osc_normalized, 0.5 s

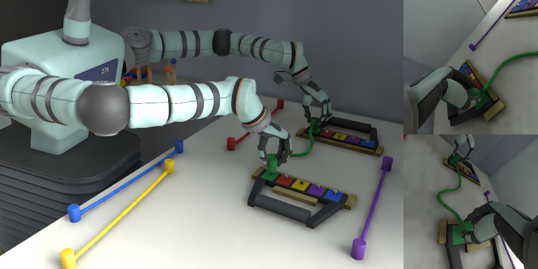R 638 1 53, 0 0 -100, 77 64 0, 15, tips 12 25 104, 20 53 105, 5 52 105. L 686 286 52, 0 0 -100, -99 17 0, 15, tips 13 -25 104, 20 -51 104, 6 -54 105. Base. Camera 823 -825 516, -37 83 -43, 91 40 0

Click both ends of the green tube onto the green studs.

[-0.003, -0.004, -0.118, 0.000, 0.000, 0.000, 1.00, 0.009, 0.012, -0.007, -0.004, -0.011, -0.004, 0.000, 0.000, 0.000, -0.005, 0.001, -0.120, 0.000, 0.000, 0.000, 1.00, 0.007, -0.046, -0.026, -0.003, 0.031, -0.011, -0.003, 0.014, -0.009, 0.000, 0.000, 0.000]
